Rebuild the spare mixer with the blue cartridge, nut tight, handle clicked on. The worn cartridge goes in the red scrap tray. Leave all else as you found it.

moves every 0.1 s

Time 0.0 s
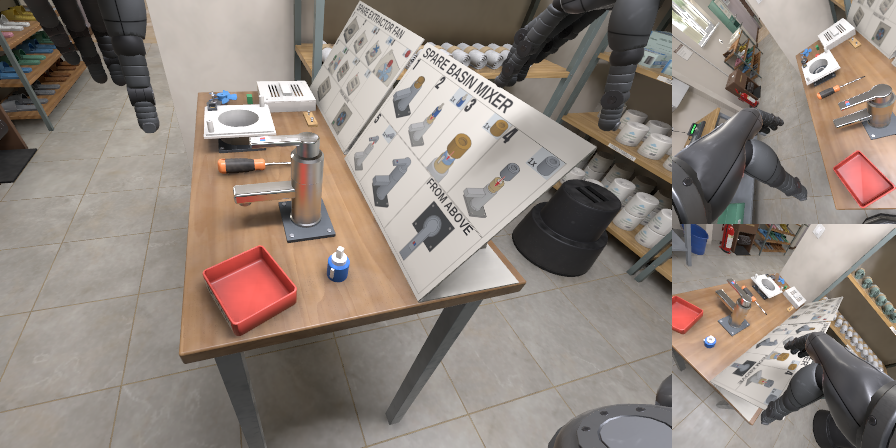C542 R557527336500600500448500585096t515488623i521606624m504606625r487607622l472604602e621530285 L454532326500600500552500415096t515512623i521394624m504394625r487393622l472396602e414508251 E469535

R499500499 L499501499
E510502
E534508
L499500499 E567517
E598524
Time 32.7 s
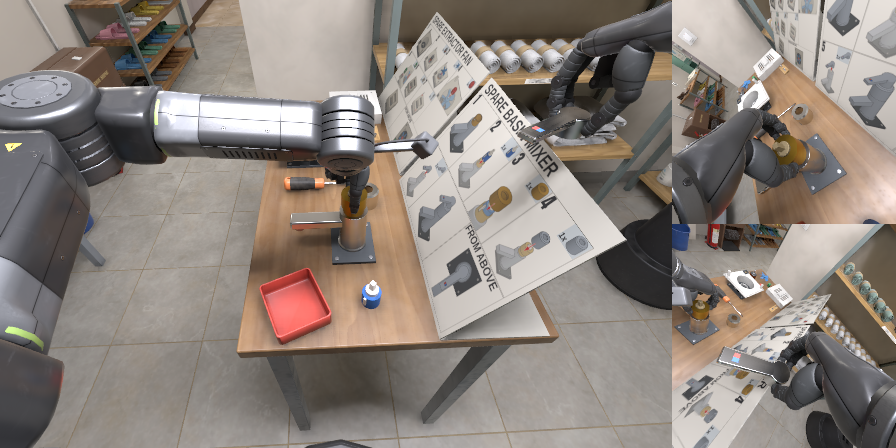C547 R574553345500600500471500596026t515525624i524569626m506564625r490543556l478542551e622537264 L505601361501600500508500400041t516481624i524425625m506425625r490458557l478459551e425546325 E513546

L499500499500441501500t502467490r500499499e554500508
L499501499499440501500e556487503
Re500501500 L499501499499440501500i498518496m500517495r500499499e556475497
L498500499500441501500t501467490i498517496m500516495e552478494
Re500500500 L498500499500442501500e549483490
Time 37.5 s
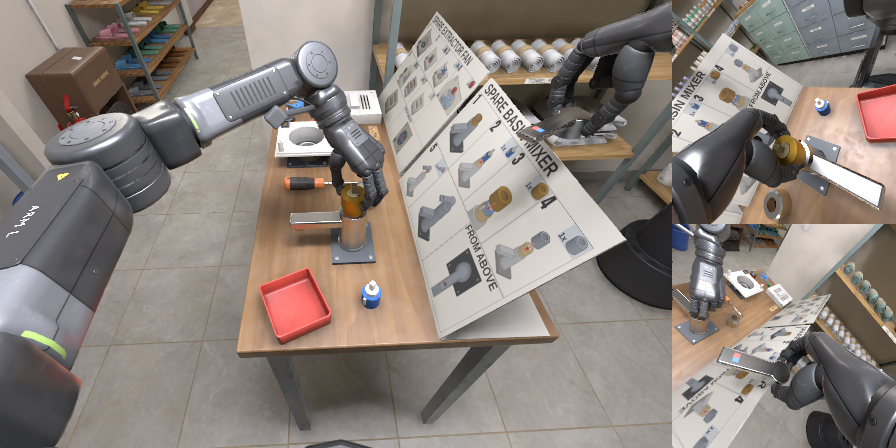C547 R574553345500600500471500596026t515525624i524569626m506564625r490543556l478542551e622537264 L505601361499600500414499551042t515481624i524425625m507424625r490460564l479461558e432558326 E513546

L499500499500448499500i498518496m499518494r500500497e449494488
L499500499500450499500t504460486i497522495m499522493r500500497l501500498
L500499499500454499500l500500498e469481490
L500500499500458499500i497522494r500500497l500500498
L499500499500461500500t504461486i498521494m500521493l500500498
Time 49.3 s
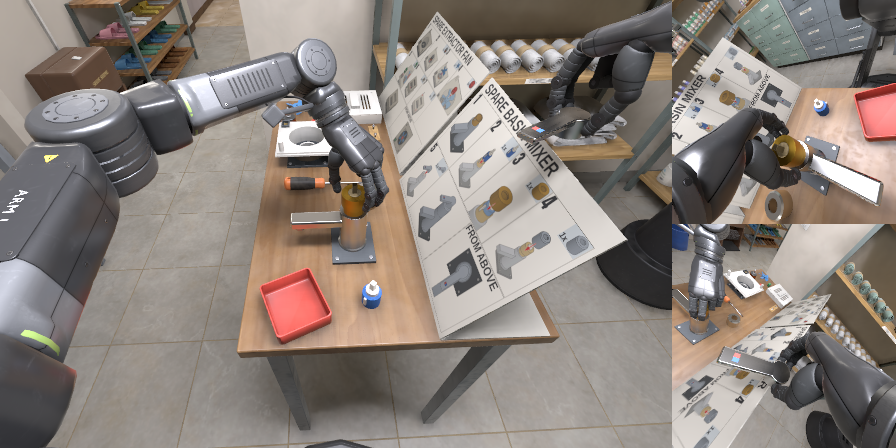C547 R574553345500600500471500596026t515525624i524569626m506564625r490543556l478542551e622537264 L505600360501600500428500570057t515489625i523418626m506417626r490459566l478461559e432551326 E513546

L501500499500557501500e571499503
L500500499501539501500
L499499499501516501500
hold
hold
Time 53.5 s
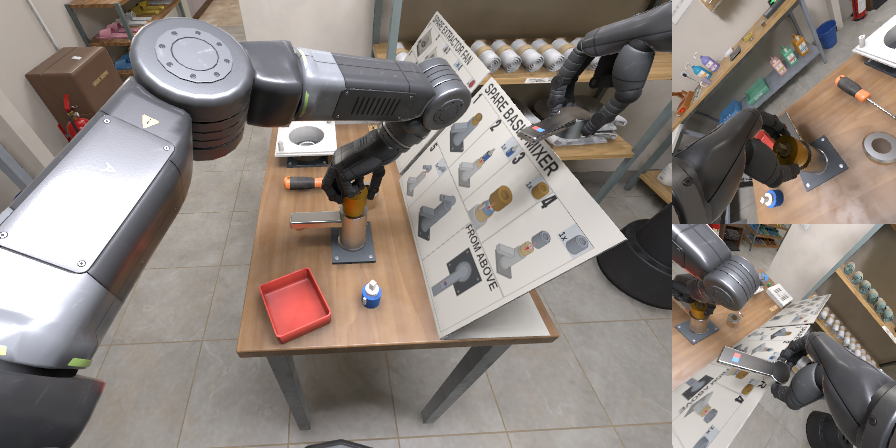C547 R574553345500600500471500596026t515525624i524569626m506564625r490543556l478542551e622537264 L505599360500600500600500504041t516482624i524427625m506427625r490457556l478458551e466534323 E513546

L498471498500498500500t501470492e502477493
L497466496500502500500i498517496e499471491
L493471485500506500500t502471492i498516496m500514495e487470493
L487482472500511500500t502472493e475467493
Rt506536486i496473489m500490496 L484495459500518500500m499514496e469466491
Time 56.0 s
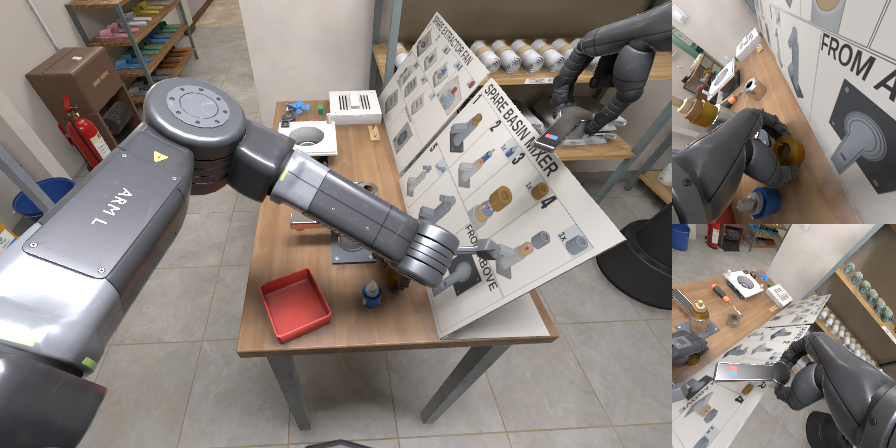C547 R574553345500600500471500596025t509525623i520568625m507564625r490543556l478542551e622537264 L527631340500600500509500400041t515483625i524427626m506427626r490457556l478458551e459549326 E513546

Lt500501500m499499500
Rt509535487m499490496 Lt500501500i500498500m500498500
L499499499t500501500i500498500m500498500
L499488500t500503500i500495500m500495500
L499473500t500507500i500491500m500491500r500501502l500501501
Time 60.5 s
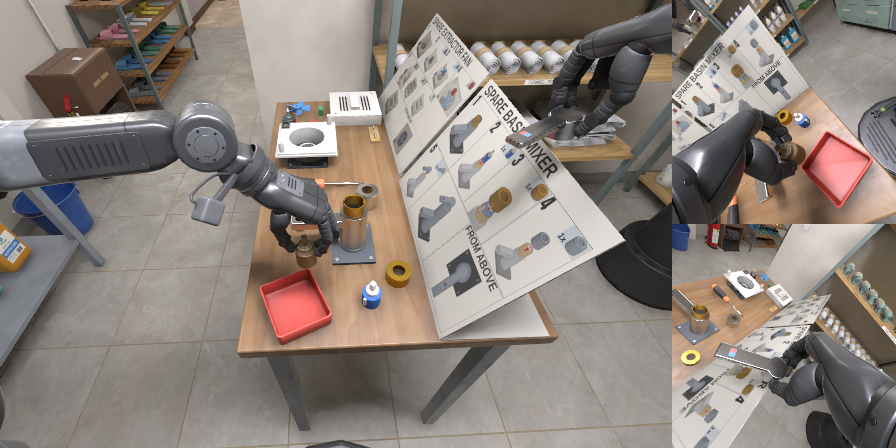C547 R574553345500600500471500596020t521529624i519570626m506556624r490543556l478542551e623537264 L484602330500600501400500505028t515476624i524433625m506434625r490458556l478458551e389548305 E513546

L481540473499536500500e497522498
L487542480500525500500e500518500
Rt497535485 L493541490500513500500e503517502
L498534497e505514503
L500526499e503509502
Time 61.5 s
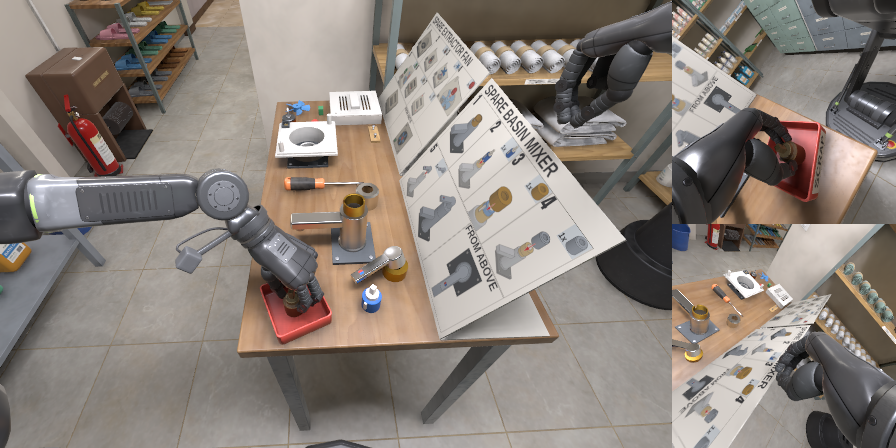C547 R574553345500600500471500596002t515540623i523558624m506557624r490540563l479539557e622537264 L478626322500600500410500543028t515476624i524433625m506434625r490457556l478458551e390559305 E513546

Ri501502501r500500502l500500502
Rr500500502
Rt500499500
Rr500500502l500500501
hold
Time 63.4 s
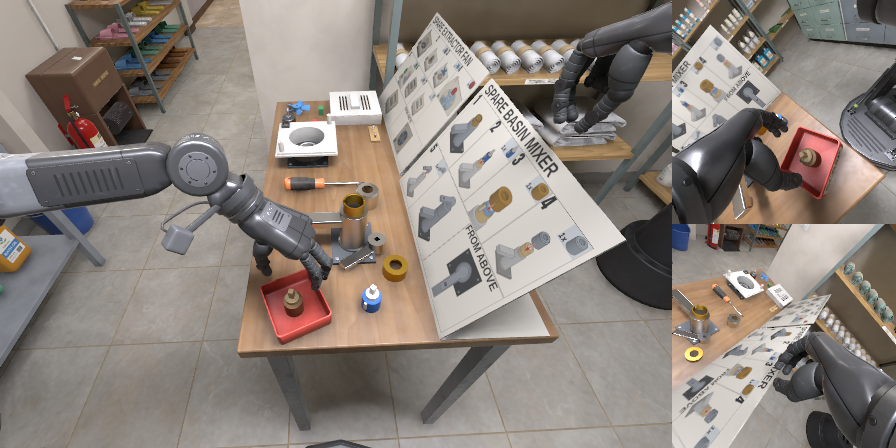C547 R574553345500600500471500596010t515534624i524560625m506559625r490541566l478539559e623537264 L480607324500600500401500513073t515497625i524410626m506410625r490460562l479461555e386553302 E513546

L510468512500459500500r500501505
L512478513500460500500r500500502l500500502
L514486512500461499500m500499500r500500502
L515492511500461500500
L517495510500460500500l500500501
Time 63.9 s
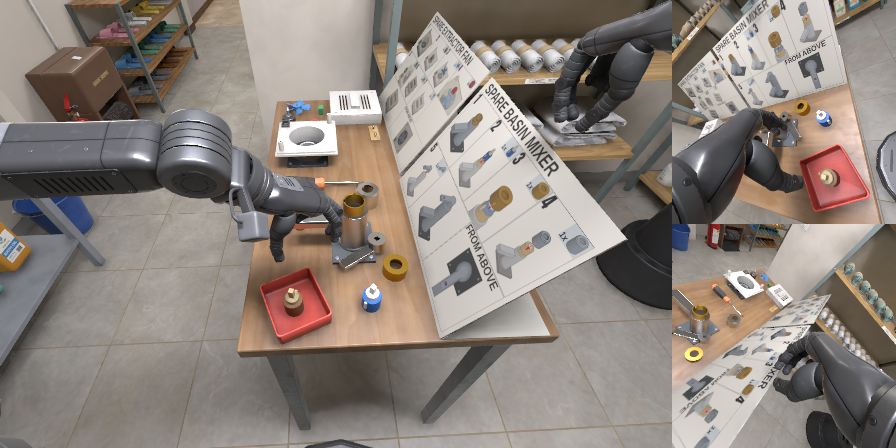C547 R574553345500600500471500596010t515534624i524560625m506559625r490541566l478539559e622536264 L487597331499600500418500443077t515499624i524407626m506408625r490460566l479461558e388545304 E513546

L519499510500460500500
L520503508500457500500l500500501
L522506504500454500500
L525510501500451500500
L527515496500449500500
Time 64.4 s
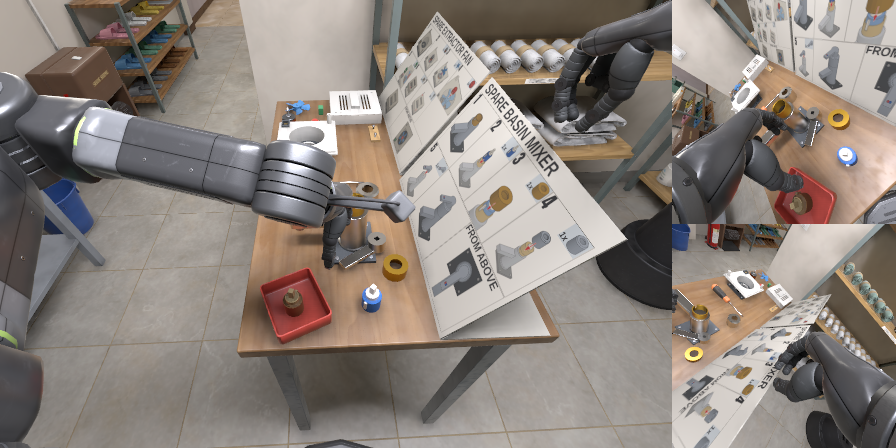C547 R574553345500600500471500596010t515534624i524560625m506559625r490541566l478539559e622536264 L497599334501600499480500402077t515499624i524407626m506407625r490460566l478461559e413544321 E513546

L529518490500450501500e587498522
L530523482500453501500e589487511
L528525477500459501500e581485501
L521524479500470501500e559495497
L512516486501482501500e534502497
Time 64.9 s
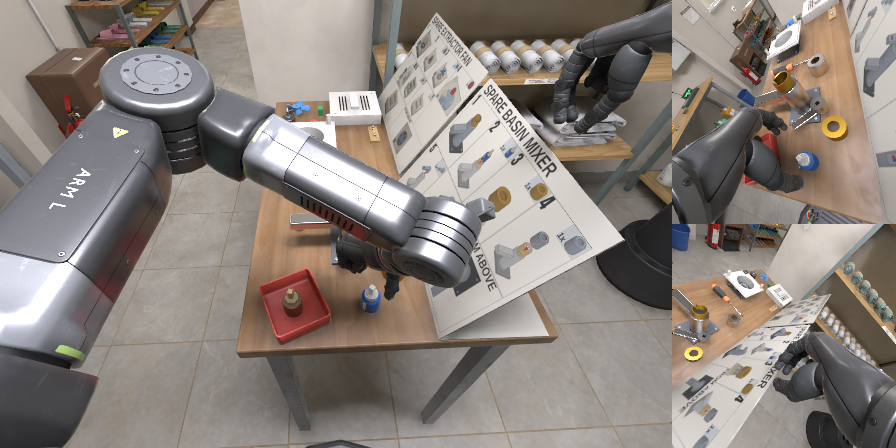C547 R574553345500600500471500596010t515534624i524560625m506559625r490541566l478539559e622537264 L512612325500600500557500418077t515499624i524407626m506407625r490460566l478461559e454541326 E513546

L504510492e514505499
L500503497500498500500e503503500
Le499498500
L499501500
hold
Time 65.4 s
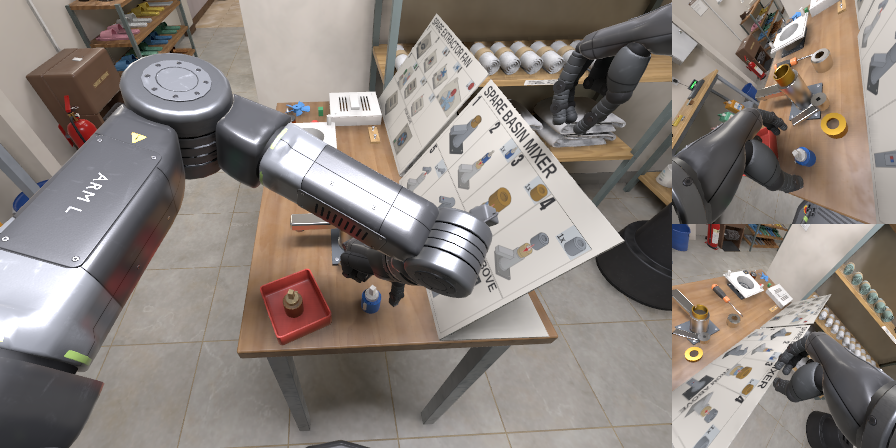C547 R574554346500600500471500596010t515534624i524560625m506559625r490541566l478539559e622537264 L513614324500600501561501420077t515499624i524407626m506407625r490460566l478461559e458542326 E513546

hold
L499514500m500501500
L499527500t500494500i500505500m500507500
L499532499t500489500i500510500m500512500
L499528500t500489500i500510500m500512500
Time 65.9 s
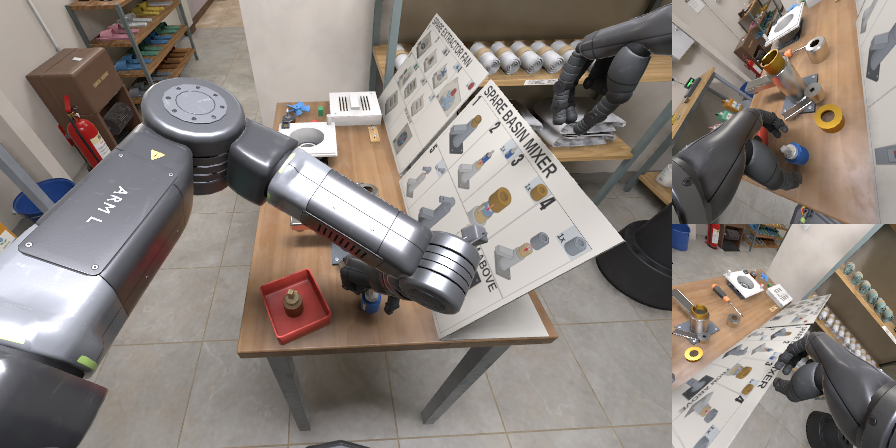C547 R574554345500600500471500596010t515534624i524560625m506559625r490541566l478539559e622537264 L513624324500600500561501420062t515492625i524414626m506416625r490460566l478461559e460548326 E513546

L499517500t500489500i500510500m500512500
Lt500490500i500511500m500512500
L499501499t500490500i500512500m500512500
Lt500491500i500513500m500512500
Lt500490500i500512500m500506500
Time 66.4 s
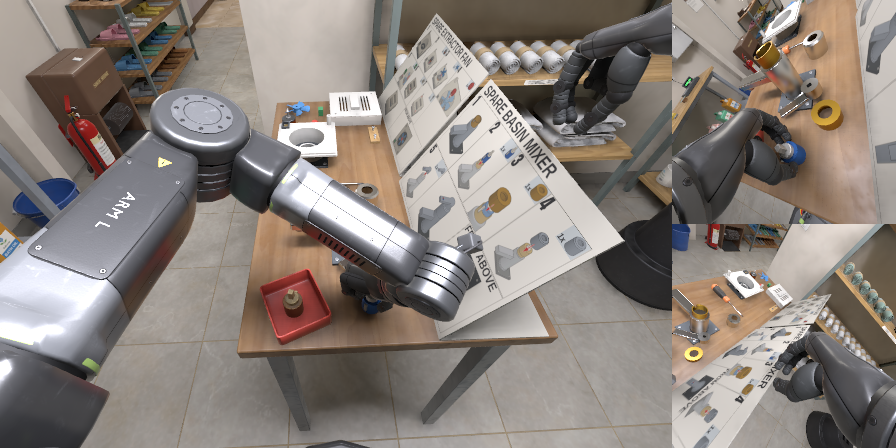C547 R574553345500600500471500596010t515534624i524560625m506559625r490541566l478539559e622537264 L513627324500600501560501420031t515478625i524431626m506433626r490460566l478461559e460551326 E513546

Lt500489500i500507500m500506500
Lt500497499i499502499m500503499
Lt501491497i499505498m500506497r500500498l501499499
Lt502486496i498508497m500509496r500500497l501499497
Lt502484496i499507498m500507497
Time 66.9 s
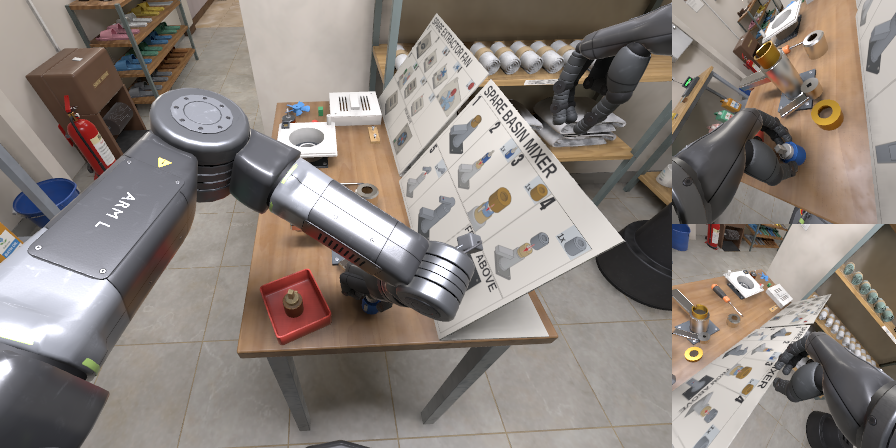C547 R574553345500600500471500596010t515534624i524560625m506559625r490541566l478539559e622537264 L513627324500600500560501420029t515478624i524434625m506435625r490460564l479461557e460551326 E513546

Lt502483496i499508498m500509497r500500497
L499498499t501483496r500500497l501500498
L499487499500501500500l501500498
L499474500500503500500r500500497l500500498
L499459504500508500500r500500497l500500498e487468500
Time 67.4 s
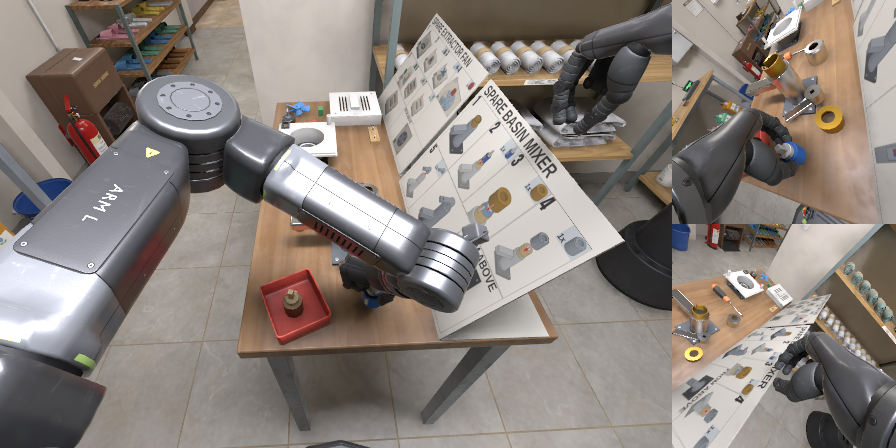C547 R574553345500600500471500596010t515534624i524560625m506559625r490541566l478539559e622537264 L513621324500600500559501419028t515477624i524434626m507435625r490460561l479460555e459548326 E513546

L498448508500513500500
L496444517500521500500t502482496i499509498r500499497l500499498
L493448526499528500500
L491457539499533500500m499510497
L490469548500533500500r499499499l500499499e446489493
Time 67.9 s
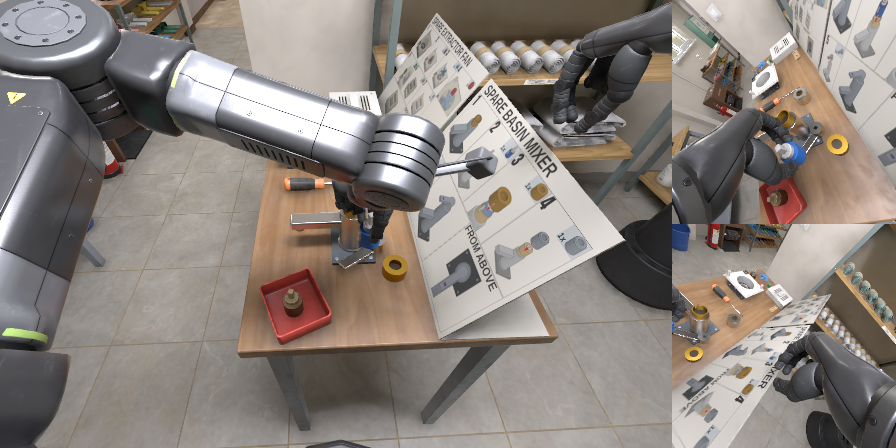C547 R574553345500600500471500596010t515534624i524560625m506559625r490541566l478539559e622537264 L511594336500600499519499402028t515478624i525434626m507435626r490459557l479459552e439530324 E513546

L489482553501527500500e455497493
L489494553501520499500e467505495
L491505542500513500500t501481495r500498499
L493511527500507500500
L497510512
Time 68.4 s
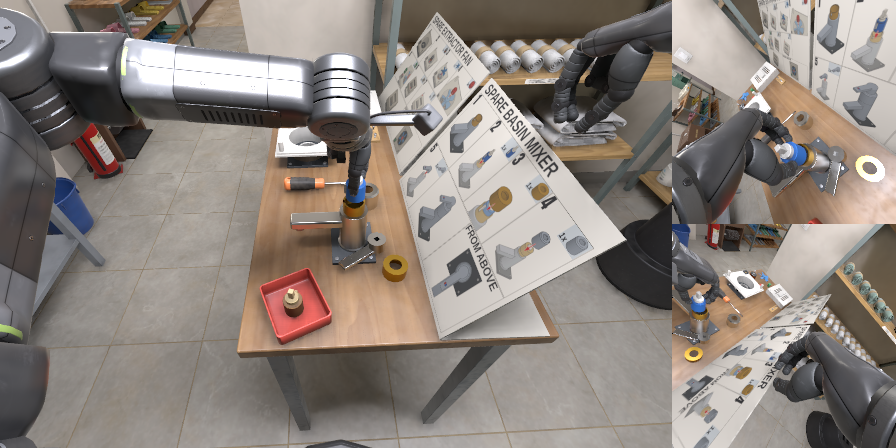C547 R574553345500600500471500596010t515534624i524560625m506559625r490541566l478539559e622537264 L505591360500600499485499401028t515477624i525434626m506435626r490457556l478459551e424532322 E513546

L499504503501501499500
hold
L499501499
L499503499
L499509500500502500500
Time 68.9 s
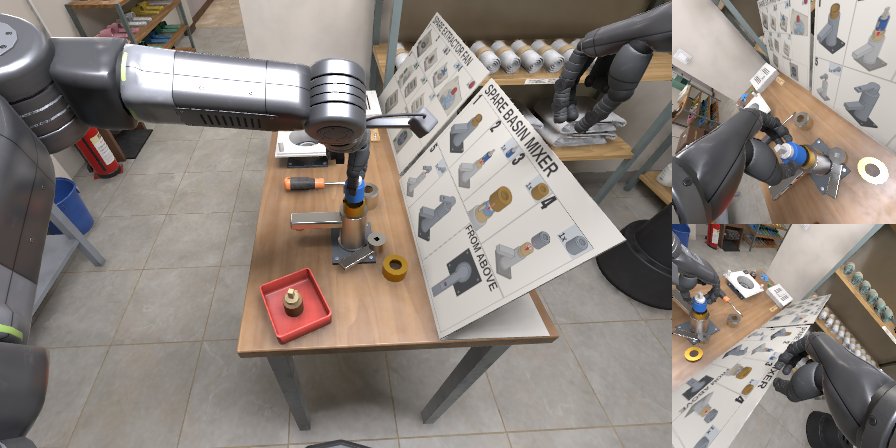C547 R574553345500600500471500596010t515534624i524560625m506559625r490541566l478539559e622537264 L505592361500600500484500401028t515477624i525434626m506435626r490457556l478459551e423533322 E513546

L499514501500504500500
L499514501
L499511500
L500509499
L500508499
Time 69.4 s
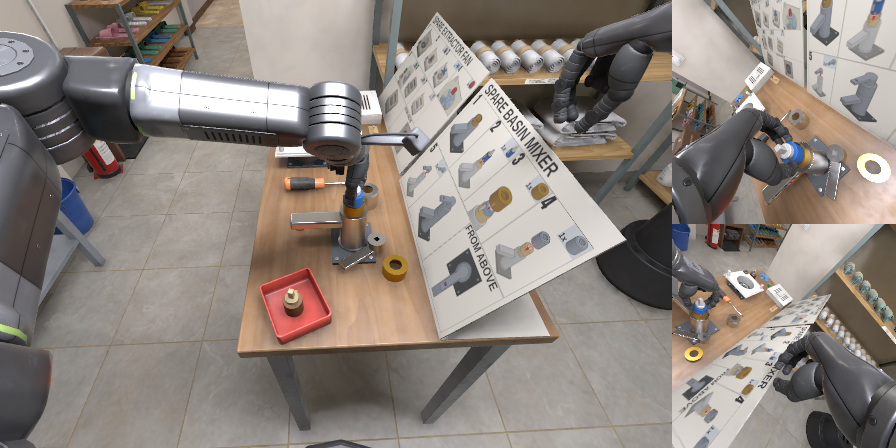C547 R574553345500600500471500596010t515534624i524560625m506559625r490541566l478539559e622537264 L505598361500600500481500402028t515477624i525434626m506435626r490457556l478459551e423536323 E513546

L499508500
L499508500
hold
L499502499t501487497i498506498m500507497
Lt501485497i498507498
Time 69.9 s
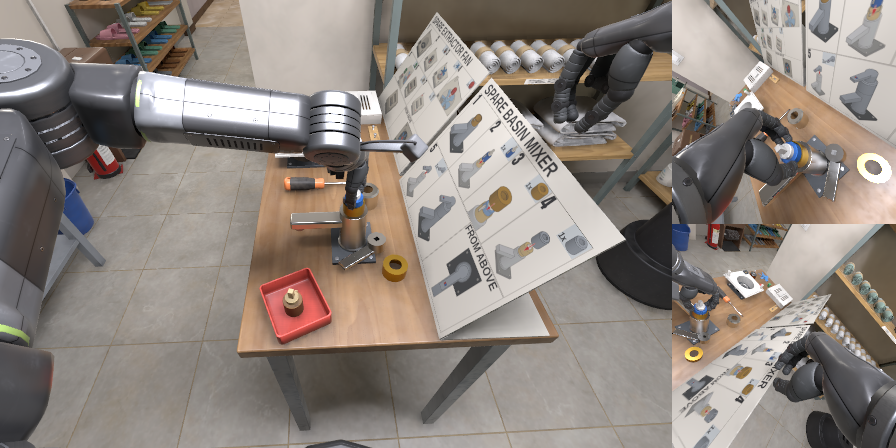C547 R574553345500600500471500596010t515534624i524560625m506559625r490541566l478539559e622537264 L505600362500600500481500402028t515478624i524435626m506435626r490457556l478459551e423538323 E513546

Lt501483496i498508498m500508497
Lt501486497i499506498m500507497
Lt500495499i500502499m500502499
Lt500501500i500499500m500499500
Lt500502500i500499500m500499500
Lt500502500i500498500m500498500
Lt500502500i500498500m500498500
L500499499t500505500i500493500m500492500r500501501l500501501
L500489499t500509500i500488500m500484500r500500503l501502503
L501478498t500514500i500484500m500481500r500501504l500502505e500486497
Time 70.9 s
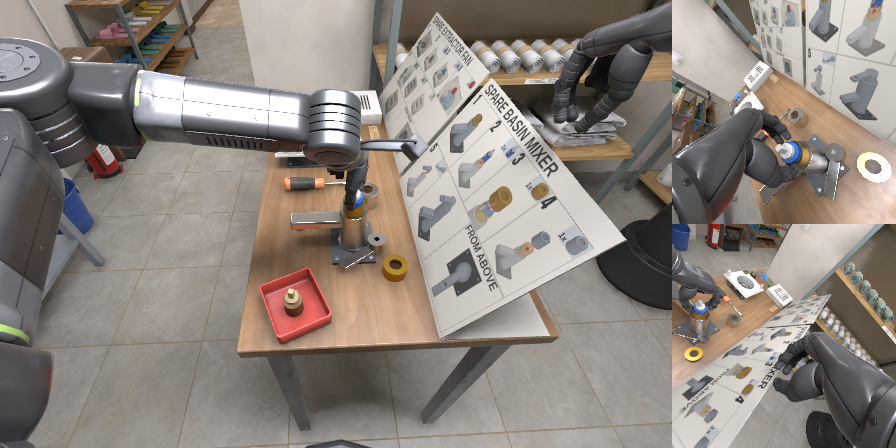C547 R574553345500600500471500596010t515534624i524560625m506559625r490541566l478539559e622537264 L505600361500600500481500402039t515483624i524429626m507429625r490458557l478459552e423537323 E513546

L507476492t500516500i500483500m500482500r500502507l500501503
L516481484500502500500t500516500i500483500m500485500l500500502
L528493473500504500500t500509500r500501504l501500502
L536507466500505500500t500503500r500500502
L535526467500506501500r500500502e533507507
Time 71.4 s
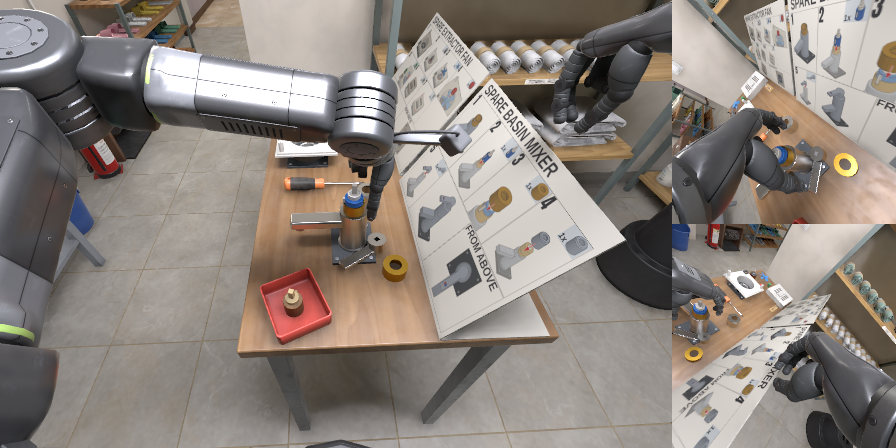C547 R574553345500600500471500596010t515534624i524560625m506559625r490541566l478539559e622537264 L515592353500600500477500403083t515503625i524405626m507405625r490460564l479461556e432533324 E513546

L528542473500508500500l500500502e529517507
L518553481500508500500e520525506
Re500500500 L510554489500506499500l500500502
L504546494500504499500
L500537497e506522502
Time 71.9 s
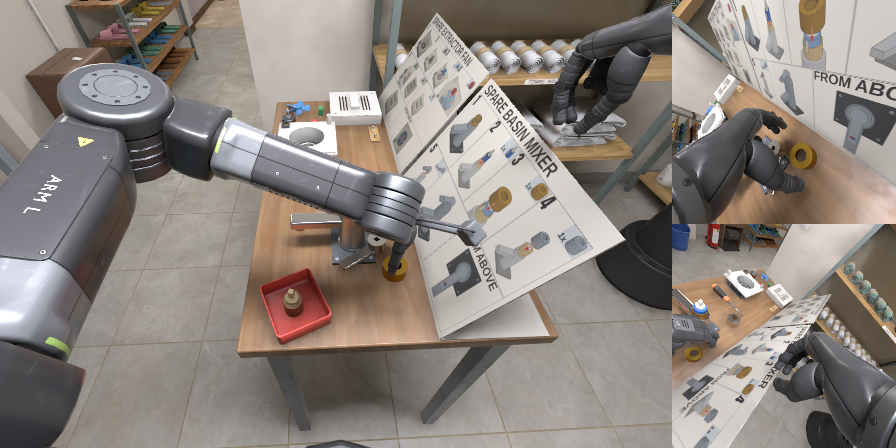C547 R574553345500600499472501596010t515534624i524560625m506559625r490541566l478539559e622537264 L526618342499600500465500406083t515502625i524404626m507404625r490460566l479461559e442546327 E513546

L500517500
hold
hold
hold
L500509500t500498500i500502500m500503500
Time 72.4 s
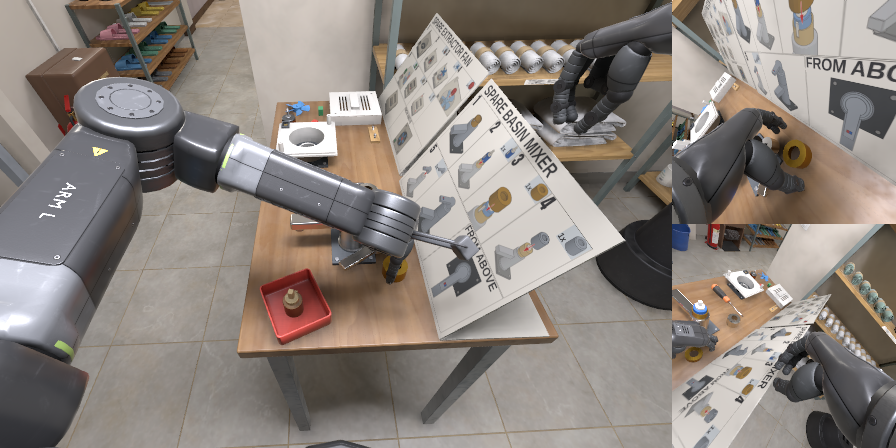C547 R574553345500600500471500596010t515534624i524560625m506559625r490541566l478539559e622537264 L526623342500600500465500406083t515502625i524404626m507404625r490460566l479461559e442549327 E513546

L500517500t500493500i500507500m500508500
L499520499t500489500i500511500m500512500
L499518500t500489500i500511500m500512500
L499511500t500490500i500511500m500512500
L499504499t500490500i500511500m500512500
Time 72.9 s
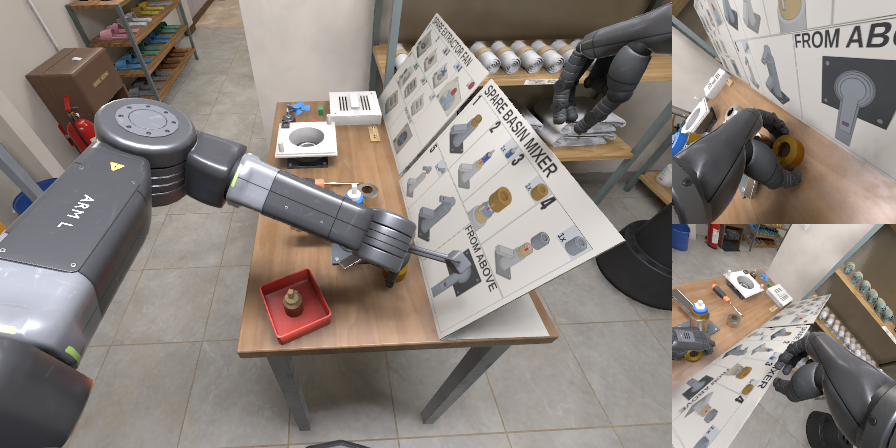C547 R574553345500600500471500596010t515534624i524560625m506559625r490541566l478539559e622537264 L526631342500600500465500406057t515490625i524417626m507419625r490460566l479461559e443554327 E513546

Lt500490500i500512500m500511500
Lt500491500i500506500m500501500
Lt500503500i500506500m500498500
Lt501487497i499507498m499508497r500500499l500500499
Lt502471493i498515496m499517495r500500497l500500497
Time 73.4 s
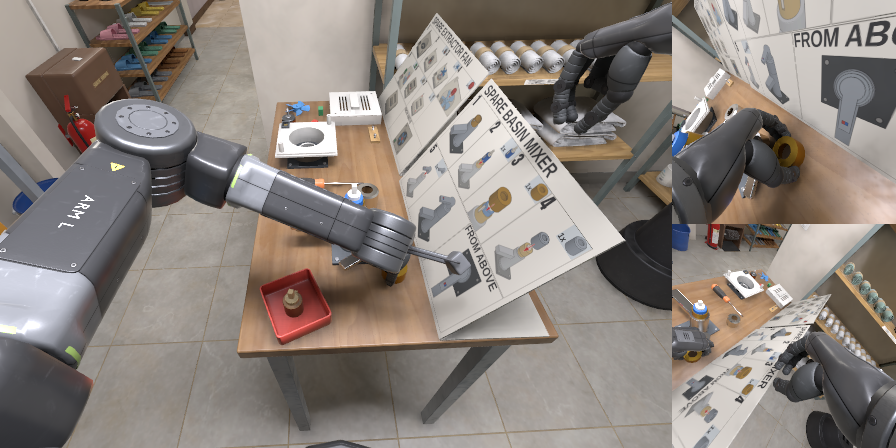C547 R574553345500600500471500596010t515534624i524560625m506559625r490541566l478539559e622537264 L526631342500600500465500406044t515485625i524427626m506425625r490460566l479461559e443555328 E513546

Lt504458486i497519494m499521493l501500497
Lt504460487r500500497
L499498500t504458486i498521495m500521493r500500497l501499498
L499489500500498500500i498521494l501499498
L499476499500495500500r500500497l500500498e502483500
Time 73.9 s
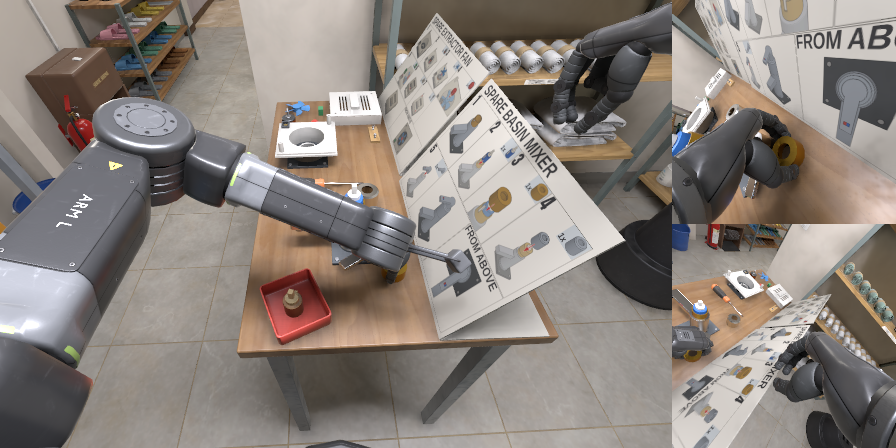C547 R574553345500600500471500596010t515534624i524560625m506559625r490541566l478539559e622537264 L526629342500600500466500406041t515483624i525428625m507427625r490460561l479460555e443554327 E513546

L499463499500486500500t503462488i497519495m499520493r500500497l500500498e507477500
L499454501500474500500t503466490i497517496m499518494l500500498e514476499
L498452502500463500500t502469492i498515496m499516495r500499497l500499498e525478497
L497455503500456500500t502472493i498514497m499515496l500499498e532478495
L495462503500453500500t502473494i498513497m499514496
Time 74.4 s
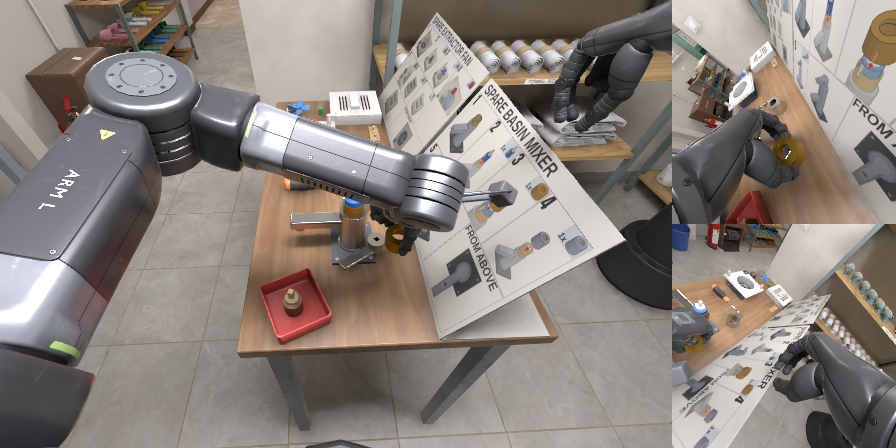C547 R574553345500600500471500596010t515534624i524560625m506559625r490541566l478539559e622536264 L525606344501600500518500402041t515483625i524428626m507427626r490459557l479459552e452541327 E513546

Re500500500 L494467503499452501500t502475494r499499499l500499499e533483492
L492469505499452501500i498512497m500513495e533468487
L489470508500453501500i499513497r499499499e531455481
L484472513500453501500t502470493i499515497m500515495r500498499e524464482
L479474518501453500500t503466490i498517495m499517494e513486491
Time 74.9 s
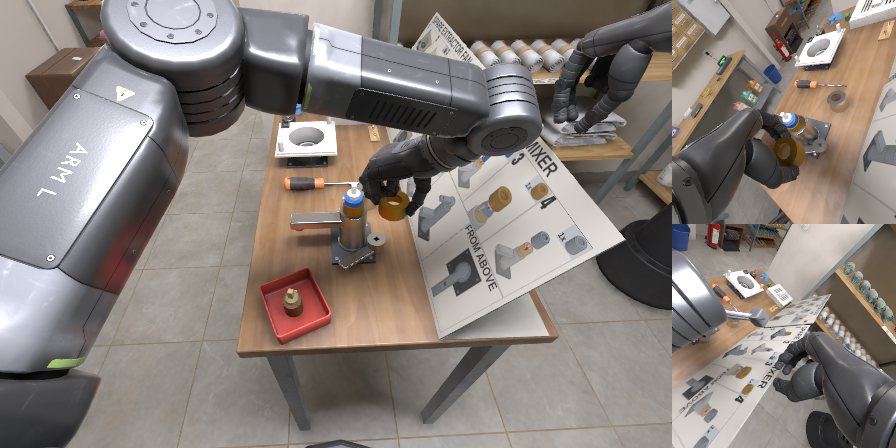C547 R574553345500600500471500596010t515534624i524560625m506559625r490541566l478539559e622536264 L521591347500600500583500444041t515484624i524428626m506427625r490458556l478458551e467525320 E513546

L472484524500458500500t503464489i498518495m499518494e504498498
L467495528500466500500e500495498
L472502524500478500500i498517496e497499500
L480504516500487500500t503466490e496505503
L489504507
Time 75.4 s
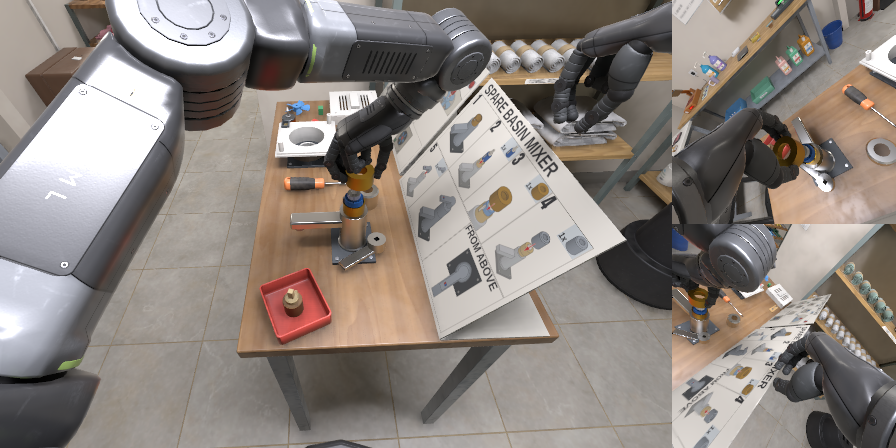C547 R574553345500600500471500596010t515534624i524560625m506559625r490541566l478539559e622536264 L506586360500600500600500506041t515483624i525428626m506427625r490457556l478458551e467525319 E513546

Lt503469492i497516496m500516495
Lt502471493i498515496m500515495
Lt502472493i498514496
L499502500t502473494m500514496
L499510501i498513497
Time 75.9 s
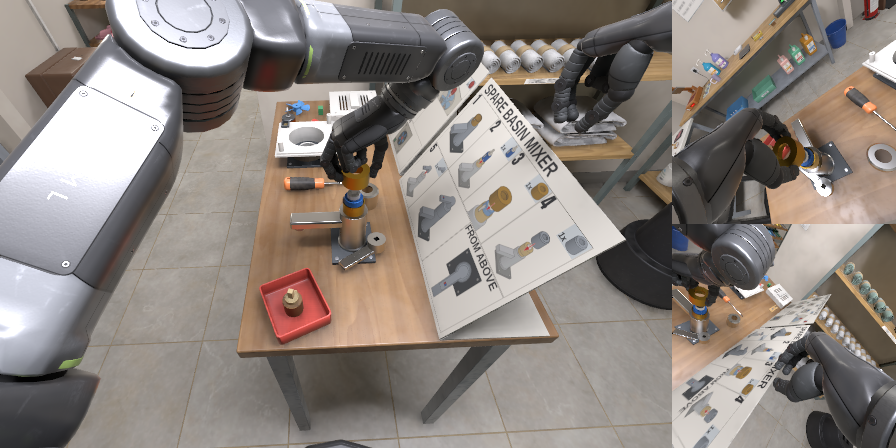C547 R574553345500600500471500596010t515534624i524560625m506559625r490541566l478539559e622536264 L505587360500600500600500506041t515484624i524428625m506427625r490457556l478458551e467525320 E513546

L499520501
L499526501t502471493m499514495
L499526500t503470492i498514496m499515494
L499521499t503468491i498515496m499516494
L499516499501504500500t503466490i498516495m500517494
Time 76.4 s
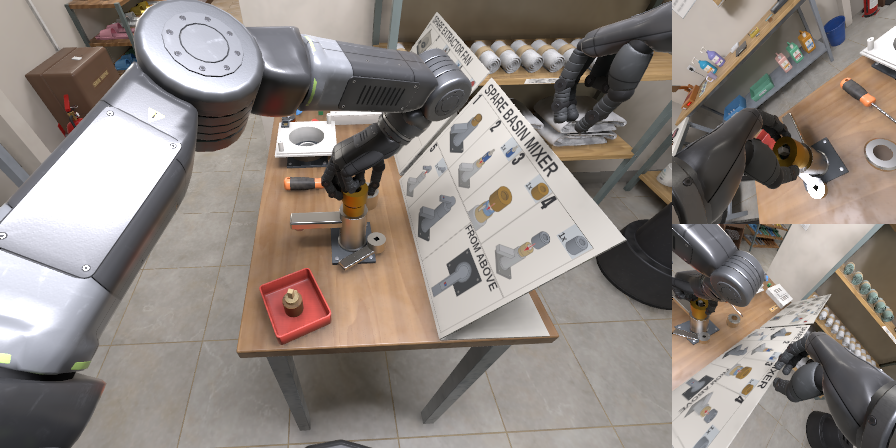C547 R574553345500600500471500596010t515534624i524560625m506559625r490541566l478539559e622536264 L505598361500600500600500506041t515484624i524429625m506428625r490457556l478458551e468532322 E513546

L499509499500524500500t503463489i498517495m500518494e491490500
L499503499500546500500e477477499
L499502499500557500500i497518495
L499502499500560500500t503464489e454492505
L499502499500560500500t502465490i497517496e445504507
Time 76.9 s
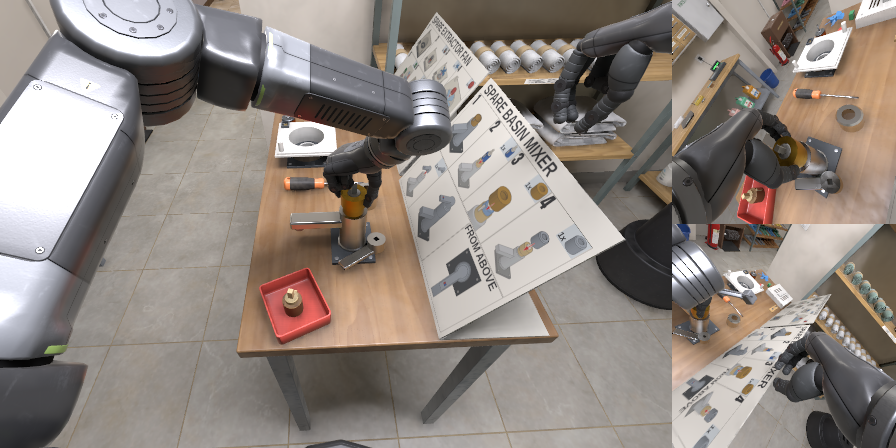C547 R574553345500600500471500596010t515534624i524560625m506559625r490541566l478539559e622536264 L505600361500600500574501432041t516484624i524428625m507428625r490457556l478458551e453525322 E513546

L499501498500558499500i498517496m499517494
L499501498500558500500
L499502498500559500500t501467491e447502494
L499501498500556500500i498517496
L498501497500552500500t500468492m500516495
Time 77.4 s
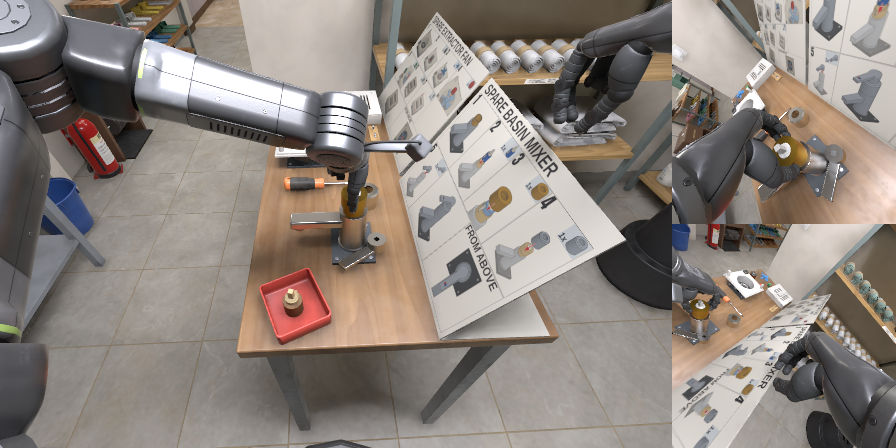C547 R574553345500600500471500596010t515534624i524560625m506559625r490541566l478539559e622536264 L506600361500600500476500403041t516483624i524428626m506427625r490457556l478458551e426527321 E513546

L498501498500546500500t500469492i498516496e469507493
L498501498499538499500
L498501498499533500500
L498501499500532500500t501472493
L498501499500533500500i498516496e490527503
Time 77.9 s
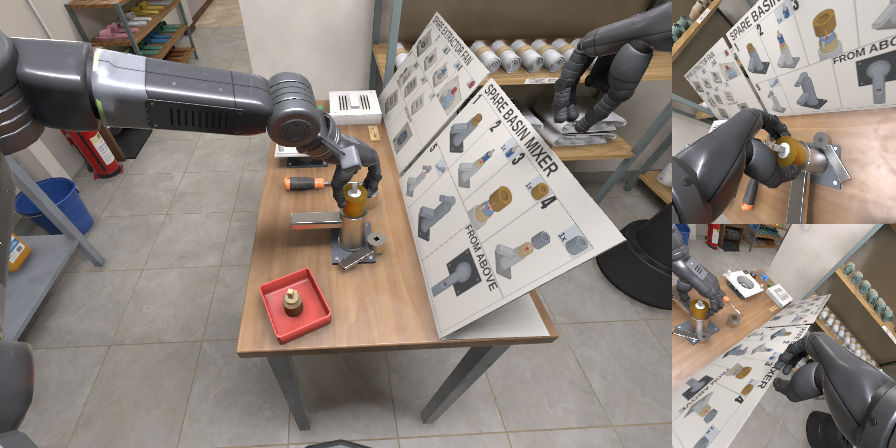C547 R574553345500600500471500596010t515534624i524560625m506559625r490541566l478539559e622536264 L506600361499600501421500439041t515483624i524427626m506426626r490457556l478458551e415532319 E513546

L498501499499533500500e493540505
L498501499499533500500e499543506
L498501499499537500500m499516495e508547507
L498501500499543500500e522545509
L498501500499550501500
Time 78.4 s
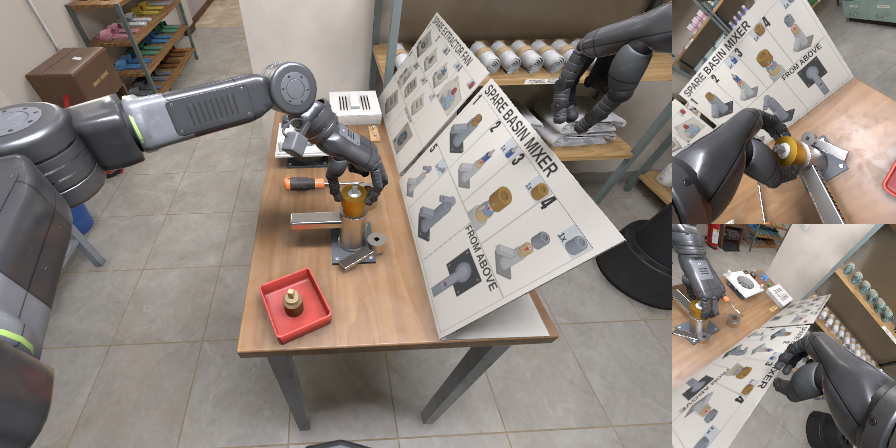C547 R574553345500600500471500596010t515534624i524560625m506559625r490541566l478539559e622536264 L506601361500600501400500509041t515483624i524427626m506427626r490457556l478458551e418555323 E513546

L498501500500555501500
L498501500499552500500t501470492i498517496m500517494
L499500500499532500500
L499500500500511501500
Lt500469491m500517494
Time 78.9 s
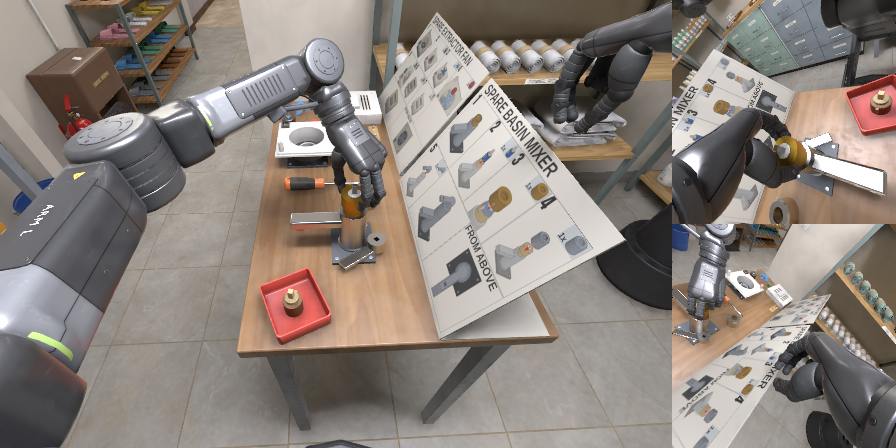C547 R574553345500600500471500596010t515534624i524560625m506559625r490541566l478539559e622536264 L505601360501600500429501571041t516483624i524428626m506427625r490457556l478458551e437558327 E513546

hold
Lt500478495i498512497m500512496
Lt500493499i499503499m500504499
Lt500501500i500499500m499500500
Lt501501500i500499500m499499500
L499501500500494500500t500502500i500499500m500499500
L499501500500473500500t500502500i500498500m500498500
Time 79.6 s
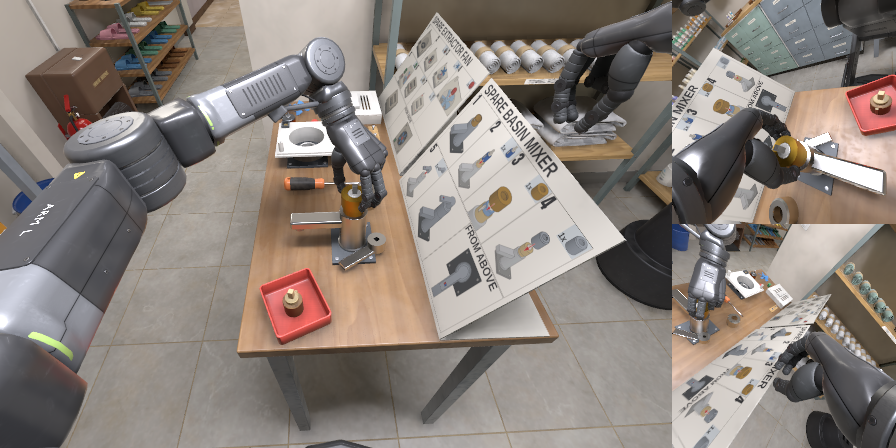C547 R574553345500600500471500596010t515534624i524560625m506559625r490541566l478539559e622536264 L506601361500600500429500571045t515485624i524425626m506424626r490457556l478458551e436558327 E513546

L499501499500453501500t500505500i500493500m500494500r500501502l500501501e451499491
L498500499500448500500t500505500i499491500m500493500r500502504l500501503
L499499498500450499500t500503500r500503505l500501503e458485488
L500499498500454499500i499498500r500501506l501502506
L500499498500458499500t500499500l500500503
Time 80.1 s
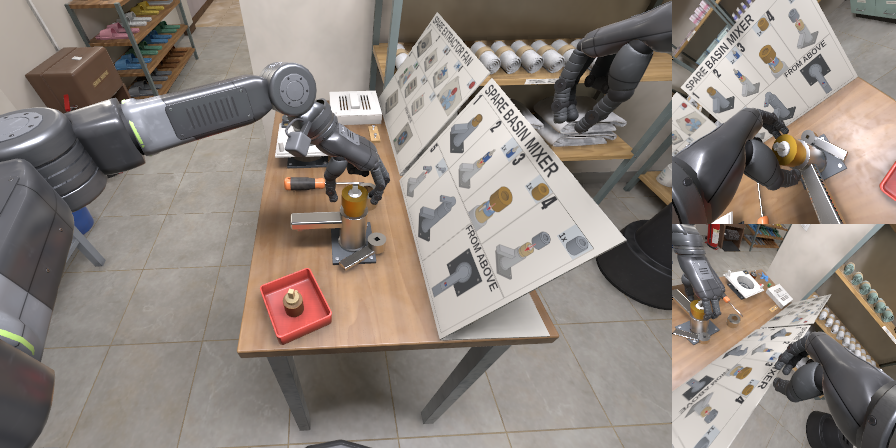C547 R574553345500600500471500596010t515534624i524560625m506559625r490541566l478539559e622536264 L505601361499600500401499488059t515490624i524416626m506417626r490460561l478460555e415553322 E513546

L500500499500461499500r500500504l500500503
L500500499500462499500l500500502
L500500499500461500500r500500502l501501503e503495501
L500500499500459500500
L501501499501456500500r500500501
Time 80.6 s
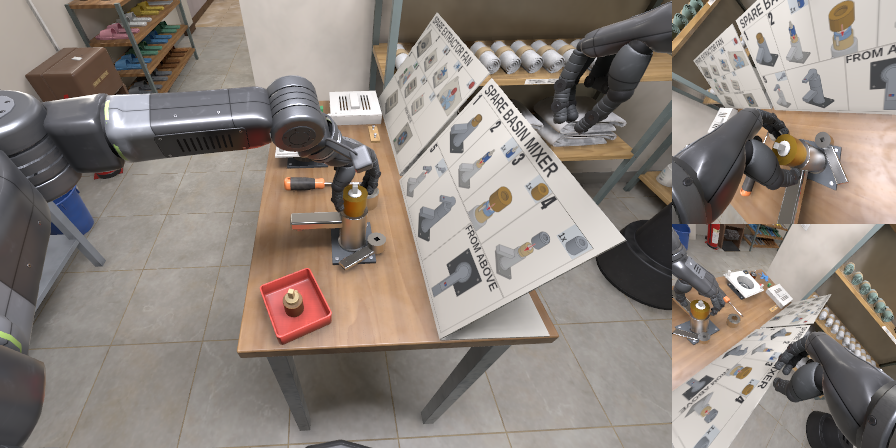C547 R574553345500600500471500596010t515534624i524560625m506559625r490541566l478539559e622536264 L505601361500600499429499429057t515489624i523417626m506417626r490459565l479461559e413548321 E513546

L500500500501450500500
L500500500500445500500
L500501500500442500500e548497512
L500501499500441501500
L500501498499441501500e558491506
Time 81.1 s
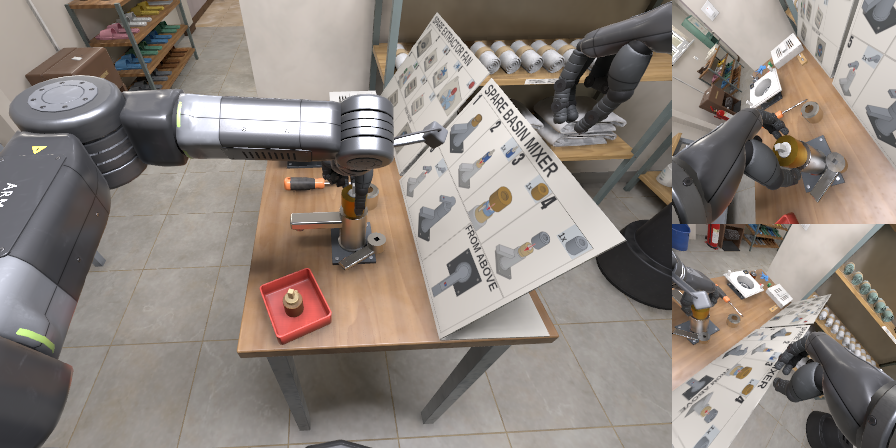C547 R574553345500600500471500596010t515534624i524560625m506559625r490541566l478539559e622536264 L505600361501600501530500405057t515489624i523417626m506417626r490460566l479461560e434547327 E513546

L500501498499440501500e558474500
L499500499499441502500e557468495
Re500500500 L499499499499441501500e554475491
L500499499500441501500e547489489
L500498499500451500500e536498492
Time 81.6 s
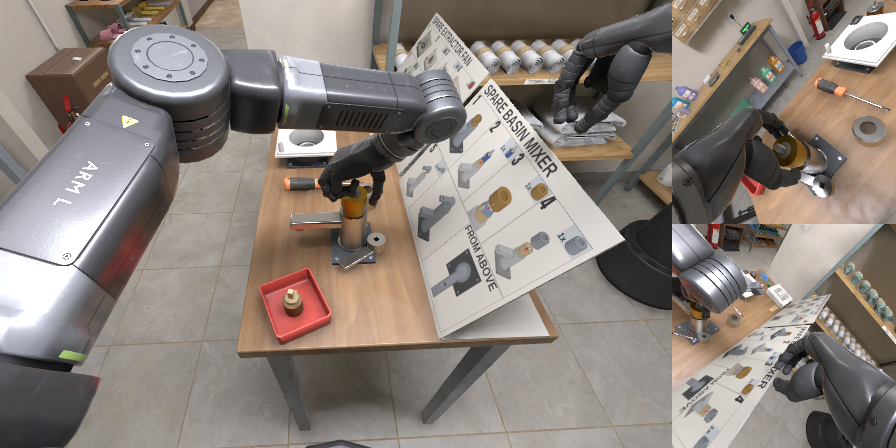C547 R574553345500600500471500596010t515534624i524560625m506559625r490541566l478539559e622536264 L505601361500600500599500485057t515489624i523417626m506417626r490460566l479461560e462536324 E513546

L500499498500475500500
hold
hold
L499501500
Lt500495500i500504500m500505500
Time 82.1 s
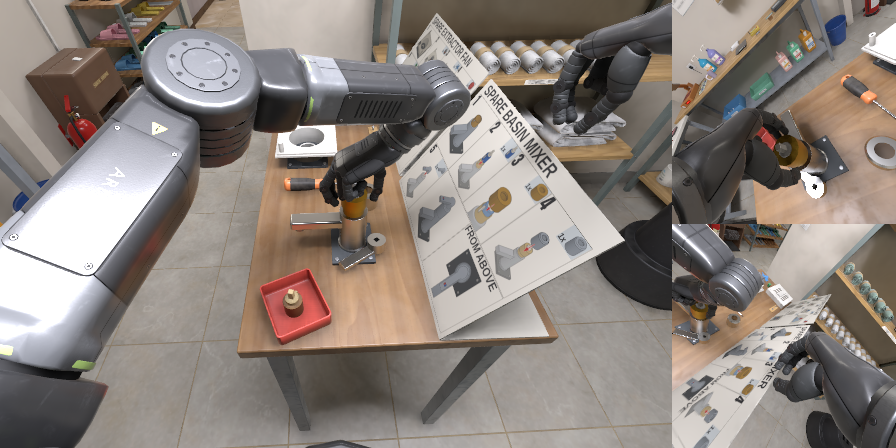C547 R574553345500600500471500596010t515534624i524560625m506559625r490541566l478539559e622537264 L505601361500600500600500507057t515489624i523417626m506417626r490460566l479461560e466537323 E513546

Lt500489500i500510500m500511500
Lt500488500i500511500m500512500
Lt500497499i500502499m500502499
L499501499500511500500t501484496i499506498m500507497r500500498l500500498
L499501500500534500500t502468491i499513497m500514495r500500497e483485501
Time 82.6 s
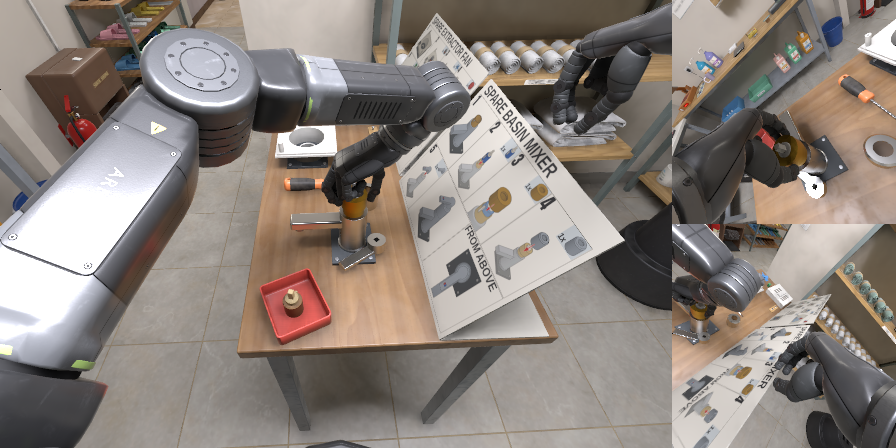C547 R574553345500600500471500596010t515534624i524560625m506559625r490541566l478539559e622536264 L505601361500600500600500500044t516482624i523424625m506424625r490460566l479461559e465536323 E513546

L498500500500552500500t503461487i498519496m500519494l501500497
L498500499500558500500r500500497l501499497e464476500
L498500500500558500500t504460486i498520495m499521493r500500497
L499500500500559500500l501500498
L499500500500558500500r500500497l500500498e449492497
